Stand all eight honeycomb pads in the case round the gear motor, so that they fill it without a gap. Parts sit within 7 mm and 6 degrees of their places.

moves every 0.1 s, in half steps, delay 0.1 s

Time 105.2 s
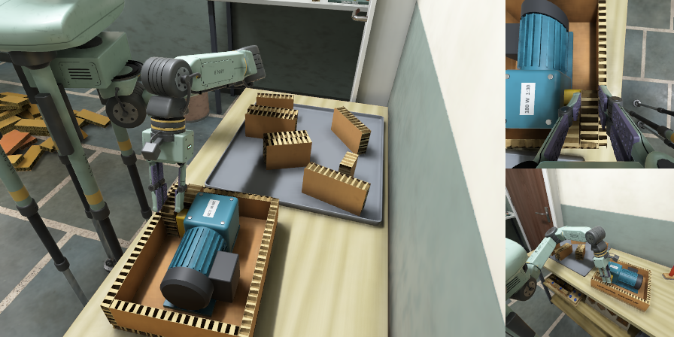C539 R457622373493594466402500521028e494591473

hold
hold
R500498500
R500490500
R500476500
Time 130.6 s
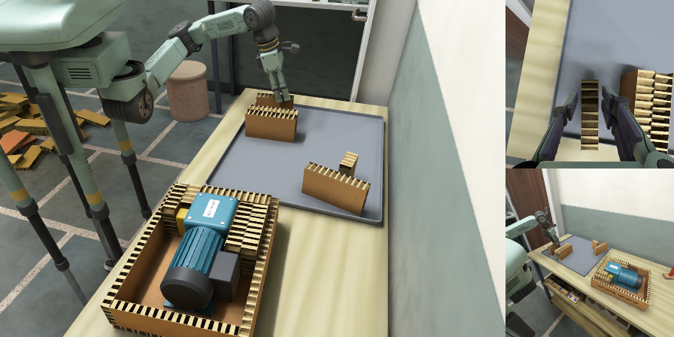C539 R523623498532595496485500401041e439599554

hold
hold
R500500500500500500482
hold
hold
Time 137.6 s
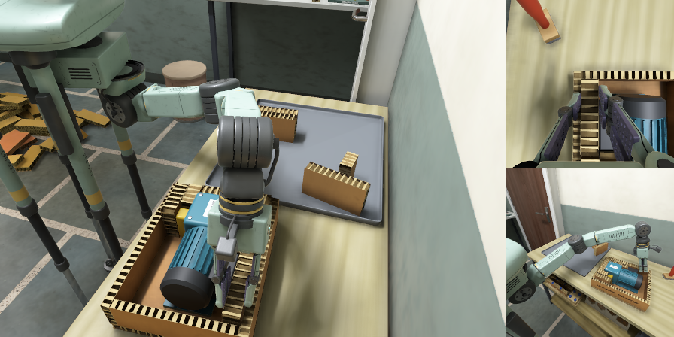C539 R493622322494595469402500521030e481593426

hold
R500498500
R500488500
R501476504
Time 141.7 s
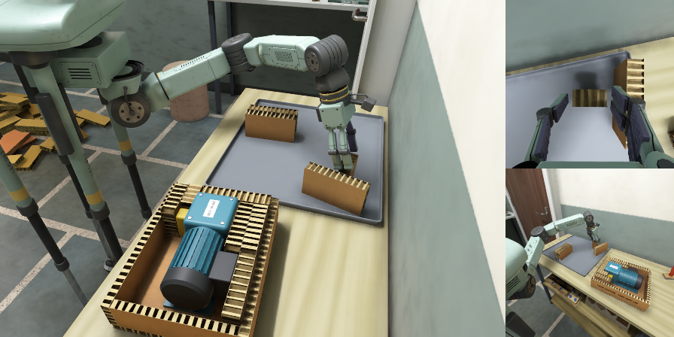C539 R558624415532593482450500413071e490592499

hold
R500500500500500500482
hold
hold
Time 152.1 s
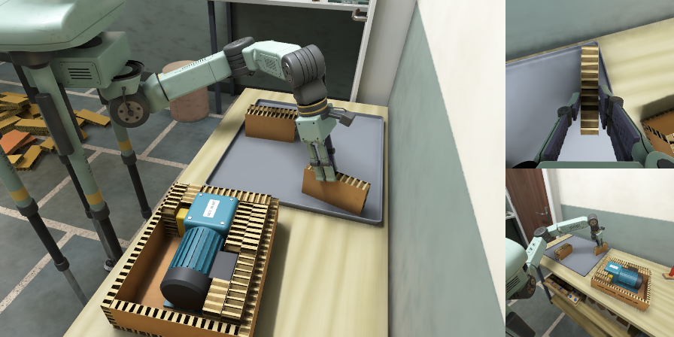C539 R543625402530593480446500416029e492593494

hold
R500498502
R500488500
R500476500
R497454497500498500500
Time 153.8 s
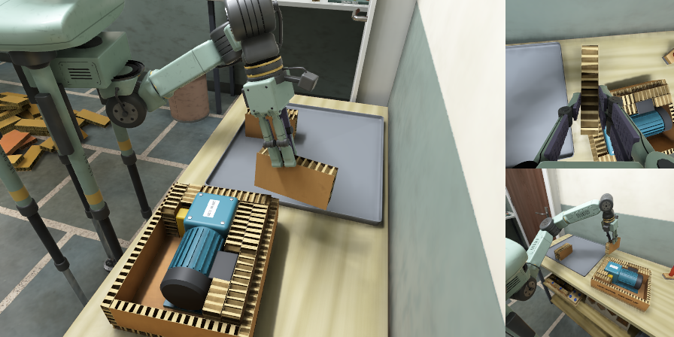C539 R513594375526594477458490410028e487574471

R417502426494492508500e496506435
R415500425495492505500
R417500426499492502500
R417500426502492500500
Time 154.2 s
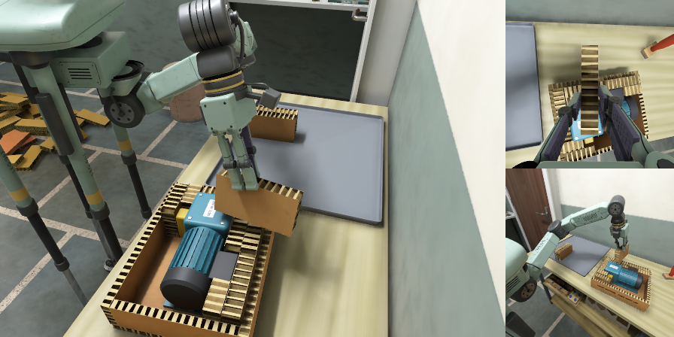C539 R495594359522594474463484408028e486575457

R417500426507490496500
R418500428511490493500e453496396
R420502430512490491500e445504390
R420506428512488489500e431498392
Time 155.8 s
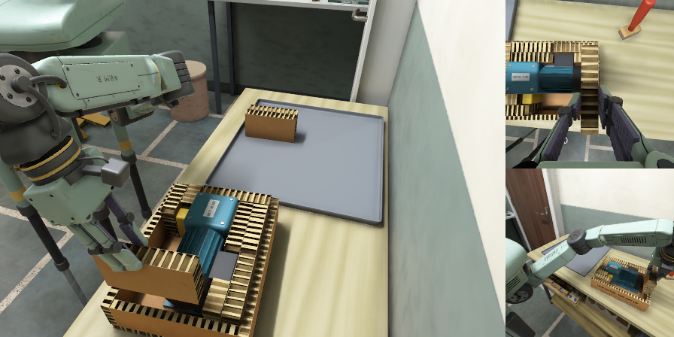C539 R455597324536593492479500402028e456572411

R502530501
R502538501
R503544503
R502552501
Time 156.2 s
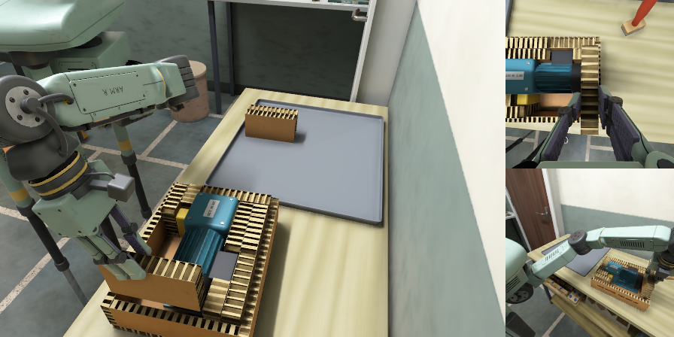C539 R456602324535593493479501402028e458575411

R500560500
R500562500
R500560500
R500544500
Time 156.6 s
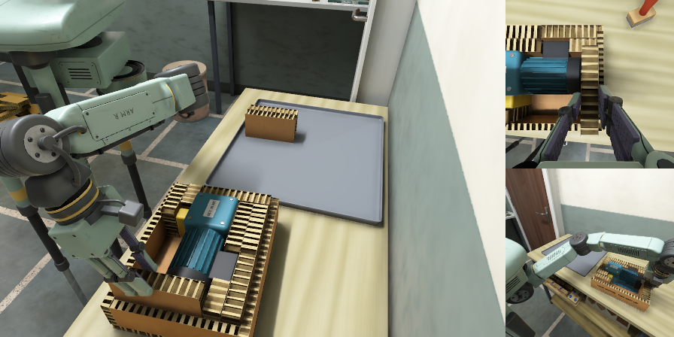C539 R456615325535593493479501402028e463579412

R500528500
R500512500
hold
hold
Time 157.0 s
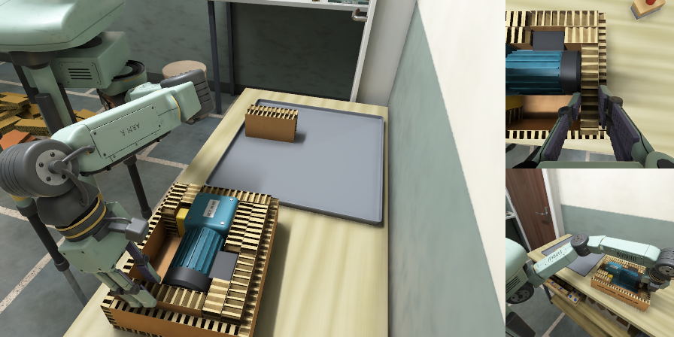C539 R456622325535593493479501402028e465582412

R500500500500500500510
R500500500500500500505
hold
hold
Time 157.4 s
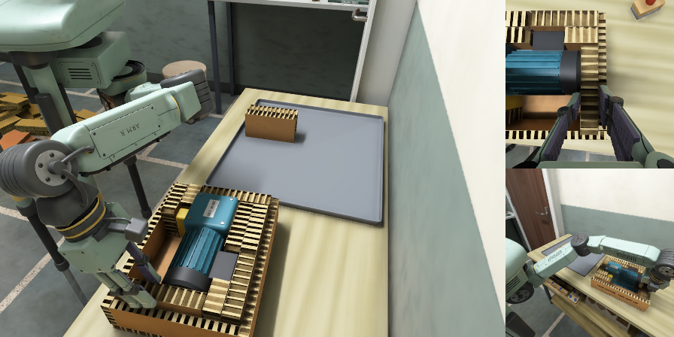C539 R456622325536593493479501402032e465582412

R500494500
R500484500
R500466502
R501444506
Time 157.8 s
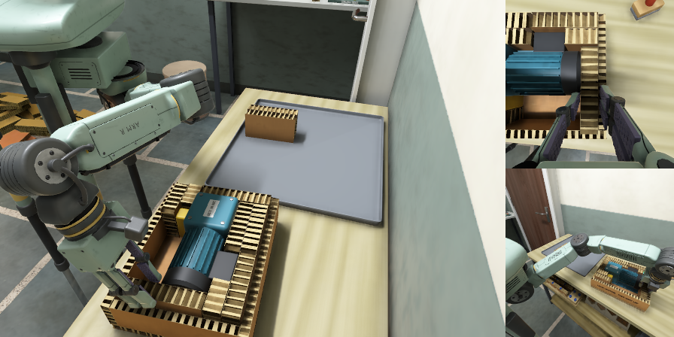C539 R456621325535593493479501402033e465581412

R511436526499502502500
R524442560495502505500
R535460588492502508503e566484588
R538474602490502509500e577496606
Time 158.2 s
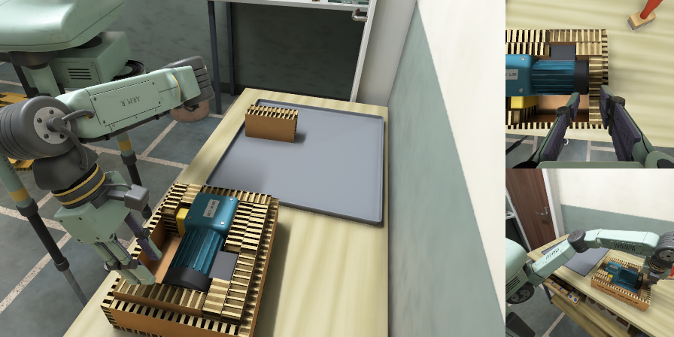C539 R458609330534594491478499402033e467576418

R539486604490502511506
R539494606491502513500
R539498606489504513507
R540502607490504511500
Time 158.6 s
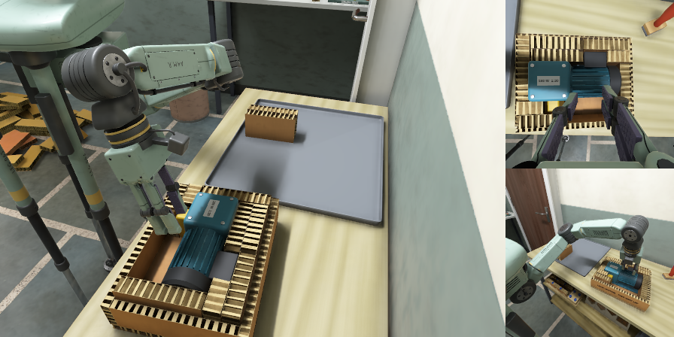C539 R466605351527595483477490403041e481576441

R539502606492502508510e543536613
R541502605495502505500
R542502607497500505510
R542502609500500502500
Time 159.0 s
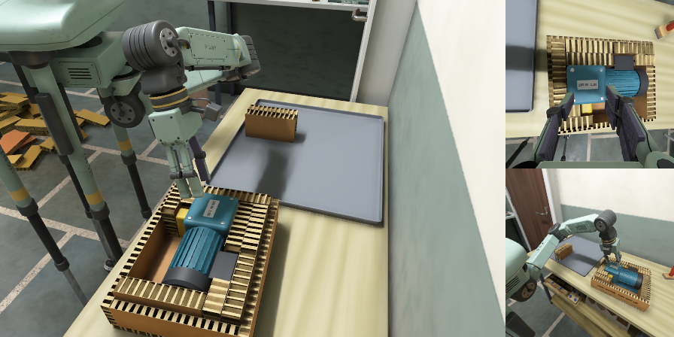C539 R474605373521595476475481405054e491583465

R540500607504500499509e498514604
R540500607508500498500e483494610
R542502609509500496508e471486611
R542502607511498495500e469492603
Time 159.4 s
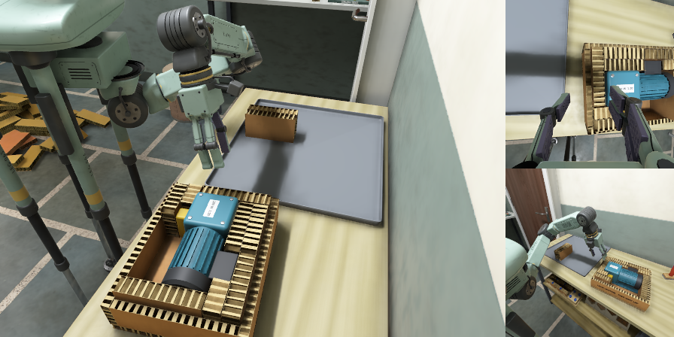C539 R481605392521595476475482405065e491586488

R540502607511498495504e467500595
R540502607511498495500e456492594
R539502606513498493500e448488594
R541502605513498493500e448496586
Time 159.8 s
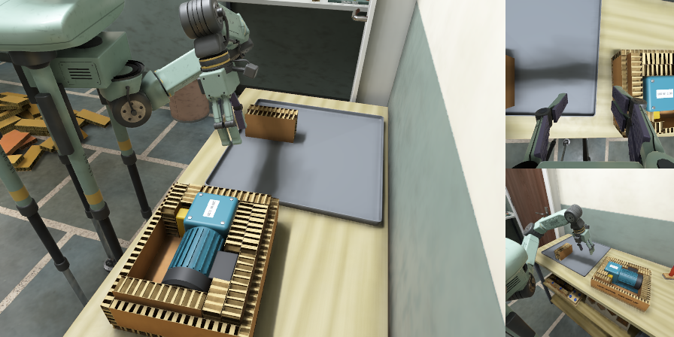C539 R491606417525595483475490404073e483585509

R541504605511500495500e439496586
R541508605509500496500e440506579
R540508607507498496500e435506577
R539510606506498499500e434510573
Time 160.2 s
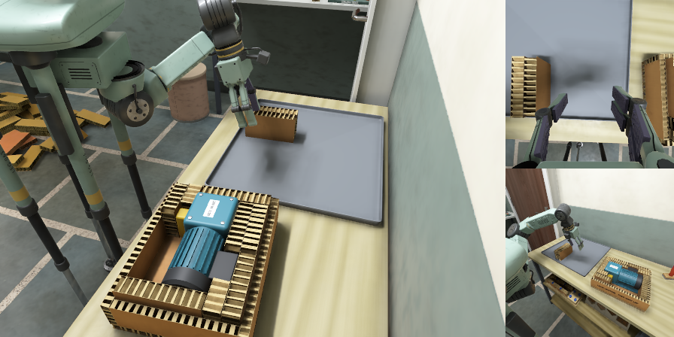C539 R498606436529595490475497403073e471585527

R541512603e436516566
R540516601502500500500e431516561
R537522596e437522553
R530528583500500500500e447524544
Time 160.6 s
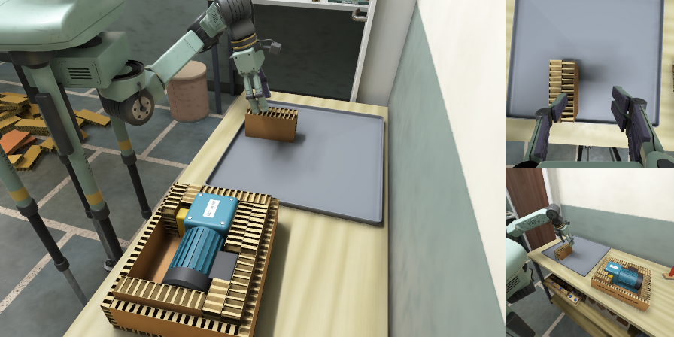C539 R507609460530595492476500403073e458588541

R521530557e458514531
R512526530e467496517
R505518511e481494507
Re492496502
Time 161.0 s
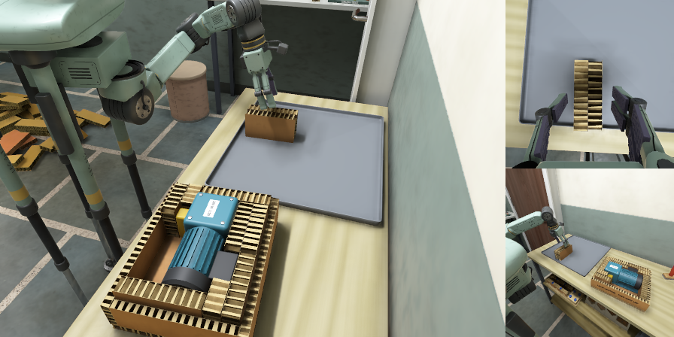C539 R512615473530595492476500403073e448591548

R500502502
hold
hold
R500508500
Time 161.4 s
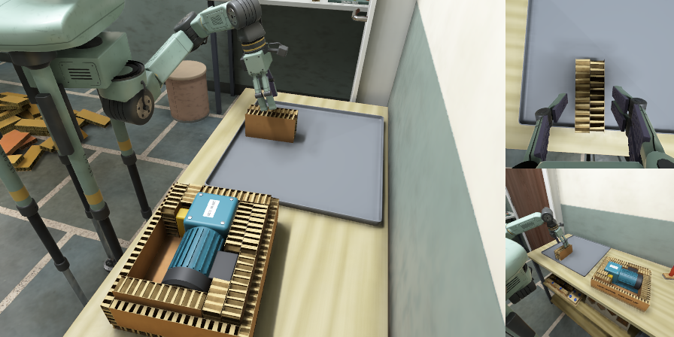C539 R512616473530595492476500403073e447590548

R500518500
R500530500
R500538500500502500497
R500536500
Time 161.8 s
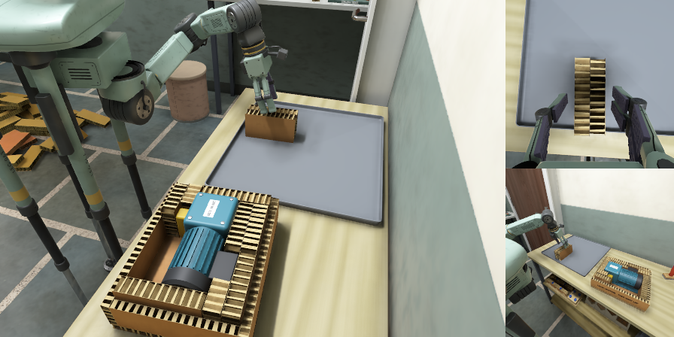C539 R512619473530595492476500403073e447592549

R500526500500500500500
R500512498
R500504500
hold
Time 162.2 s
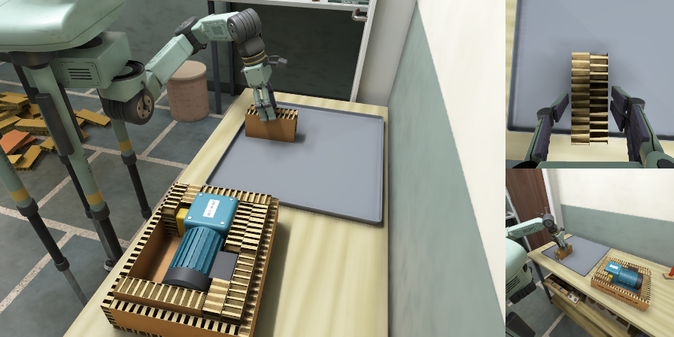C539 R512625473530595492475500403070e447595550

R500500500500500500483
hold
hold
hold
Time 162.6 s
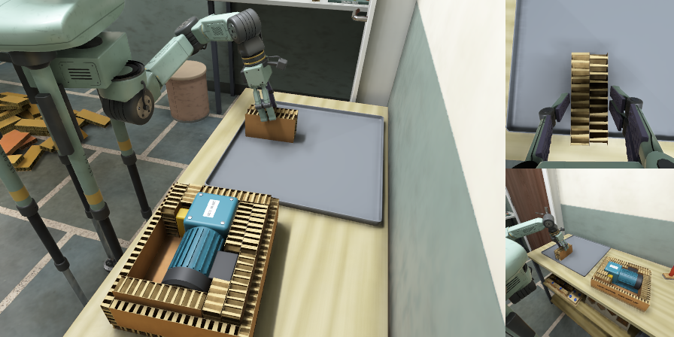C539 R512625473530595492475500403063e447595550

hold
hold
R500498500
R500488500
R500474500500502500500
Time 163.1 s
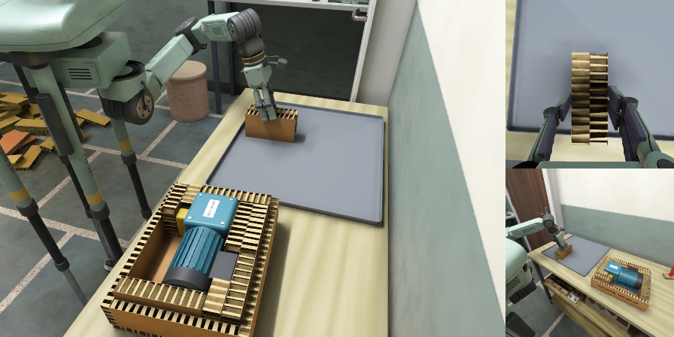C539 R512625473530595492475500403058e447594550

R500450498502510501500
R496428491503518503500
R490408476507526504500
R481404459509530502500
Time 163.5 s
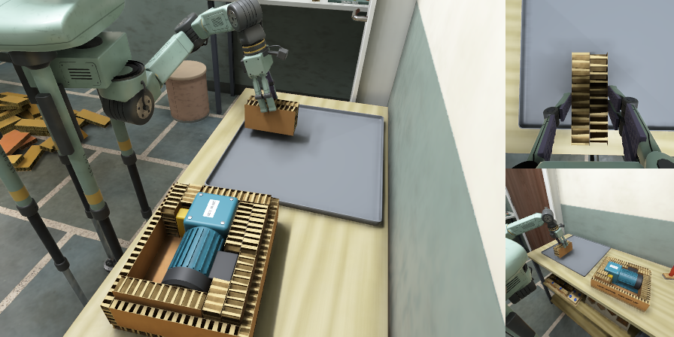C539 R512615473529595491469501405058e448590548

R472414439508532500500
R464430423508532500500
R458450408508532498500
R453468398507534496500
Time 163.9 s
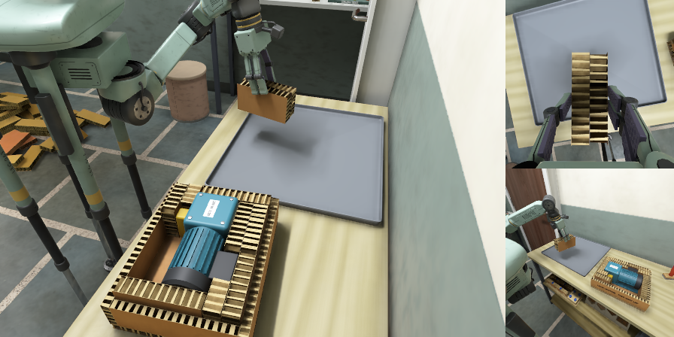C539 R507597461526596491449506414058e454579538

R453484396505534495500e543470442
R452492395503534495500
R452498393501534498500
R452500395500534498500e554492430
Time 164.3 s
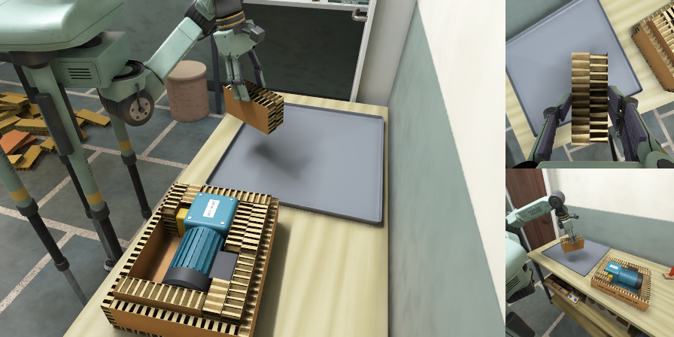C539 R497592440527596490430512429058e462571526

R452502393500534498500e565506422
R452502395498534500500e555502418
R450500393498534500500e553504410
R450498395497534503500e554512404
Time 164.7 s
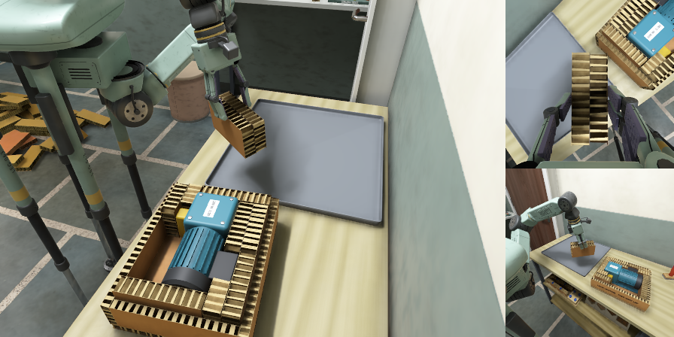C539 R488593420525596485417513446058e474570510

R450500393497534505500e545508400
R452502395497534505500e532504401
R449500391498536507500e537520387
R449502391498536509500e532526384
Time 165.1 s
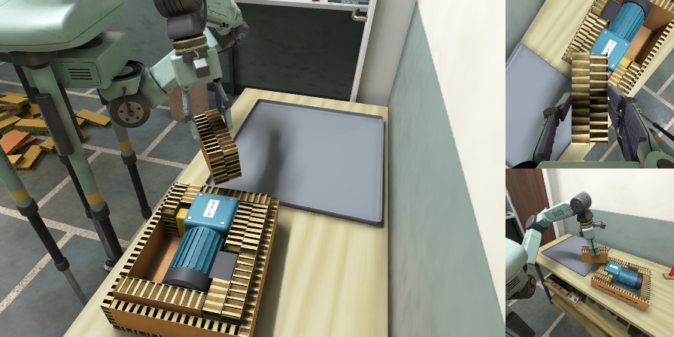C539 R478593399518596479406511467058e482571490

R451504391497536511500e519520390
R450502393496536509500e505510400
R451502397494534508500e500510403
R451504397494534508500
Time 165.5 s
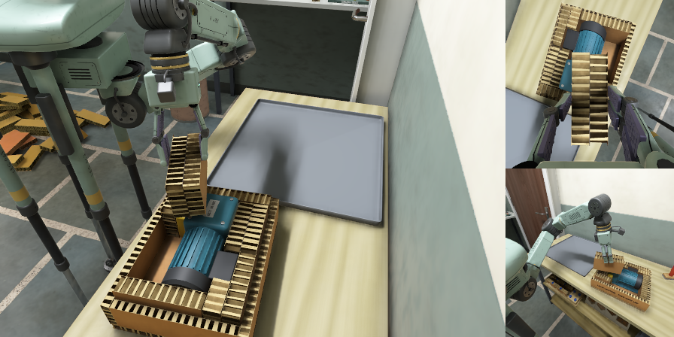C539 R467593376506597475400504492058e487574467

R458508408493530506500
R465508420494526501500
R475508444494518500500
R485508467
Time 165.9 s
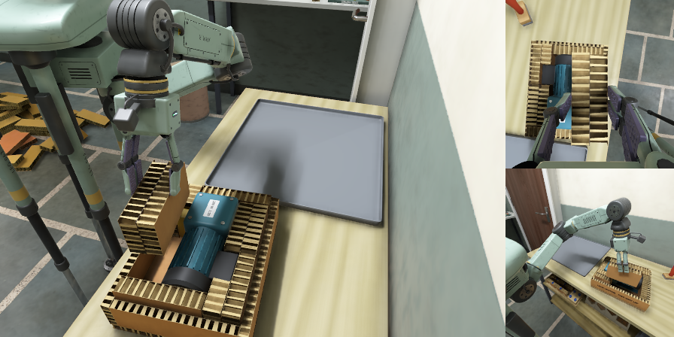C539 R458594356495596472401500515058e485576449

R497506486498502500500
hold
hold
hold
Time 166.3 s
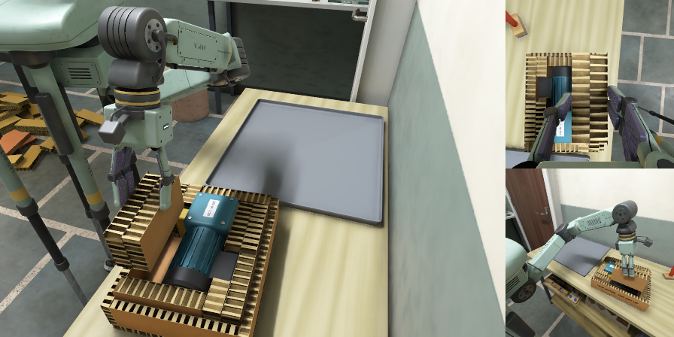C539 R455596350493595470402500521058e484577445

R500506500
R500516500498500500500
R500530500
R502540500
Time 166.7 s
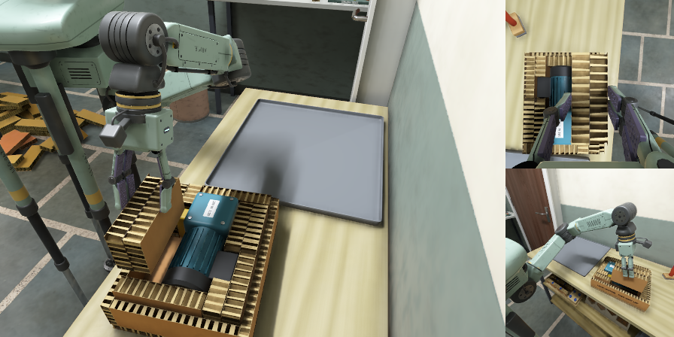C539 R455598350493595469402500521058e485578446

R502546500
R503546497
R502552500
R500558500
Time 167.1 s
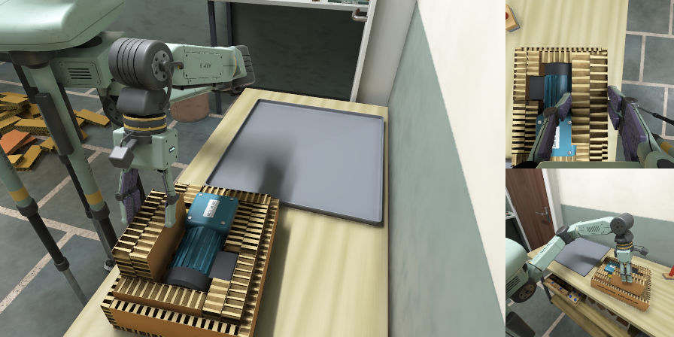C539 R455607349493595469402500521058e487582447

R500560500
R500556500
R500542502
R500528502
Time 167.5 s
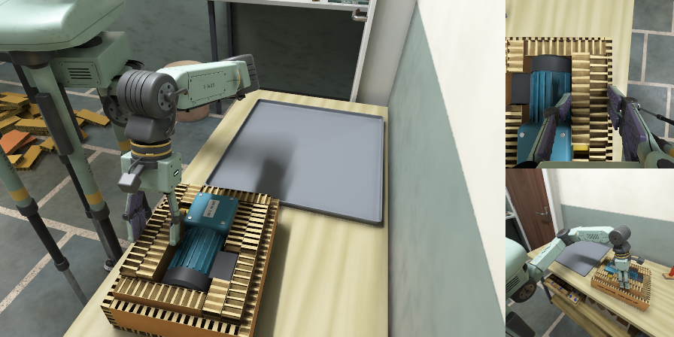C539 R455619349493595469402500521058e490588449

R500512500
hold
hold
hold
R500498500500500500510
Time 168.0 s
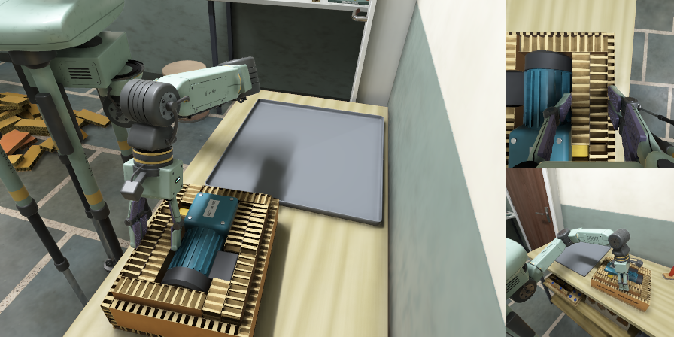C539 R455622349493595469402500521058e491589449

R500500500500500500505
hold
hold
R500498500
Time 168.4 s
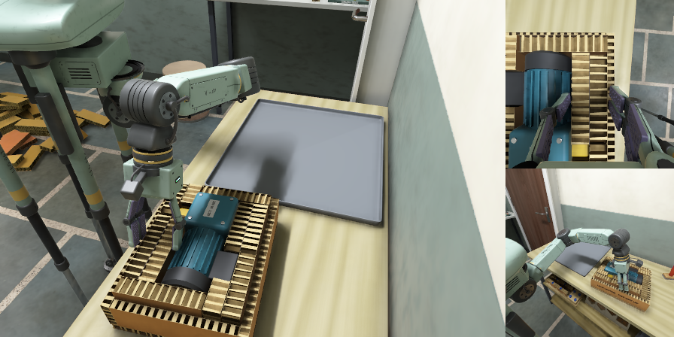C539 R455621349493595469402500521068e491589449

R500490500
R500478500
R500460500e492486492
R499442502501500498500e487476491
